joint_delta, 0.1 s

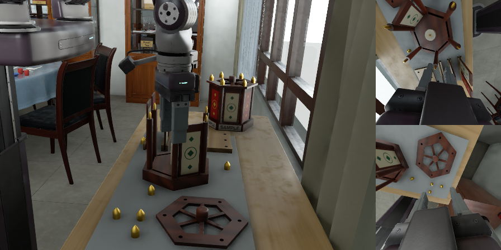R joints 14 41 13 106 1 20 -41, 431 -282 234, 1 0 -100, 44 -90 0, 58. L joints -21 30 34 94 0 22 -94, 408 56 231, 0 0 -100, -91 42 0, 30. Torso joints 952. Base. Camera 497 -927 471, -5 94 -32, 100 7 4

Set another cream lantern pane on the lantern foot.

R500500500500499500501500 L535472523542495464570500 B500500500
